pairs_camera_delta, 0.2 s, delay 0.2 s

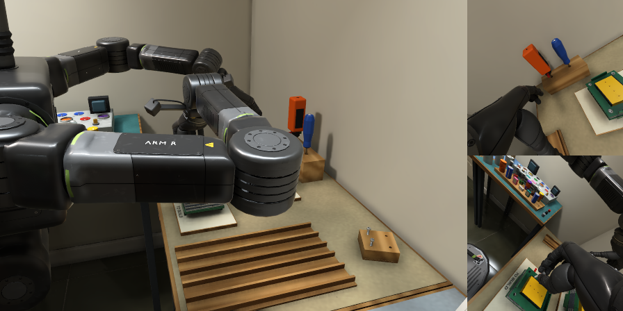R -118 10 879, 0 91 42, -42 -38 82, 2, tips 15 37 124, 21 53 126, 4 55 125, -12 49 122, -28 51 109. L 26 -92 1116, 0 91 41, -90 18 -40, 96, tips 15 21 119, 21 -113 120, 3 -99 125, -13 -114 118, -28 -111 97. Base. Camera 529, 0 -91 -42

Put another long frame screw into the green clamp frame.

R: position x=-18 y=+15 z=+12 rotation rx=+0.0 ry=-3.9 rz=-1.2 grip=-1 thumb thumb_x=+0 thumb_y=+1 thumb_z=+0 index index_x=+0 index_y=+0 index_z=+0 middle middle_x=+0 middle_y=-1 middle_z=+0 ring ring_x=+0 ring_y=+0 ring_z=+0 little little_x=+0 little_y=+0 little_z=+0 | L: position x=+0 y=+0 z=+0 thumb thumb_x=+0 thumb_y=+0 thumb_z=+0 middle middle_x=+0 middle_y=+0 middle_z=+0 ring ring_x=+0 ring_y=+0 ring_z=+0 little little_x=-1 little_y=-1 little_z=-1 | base forward=+0 left=+0 turn_left=+0.0
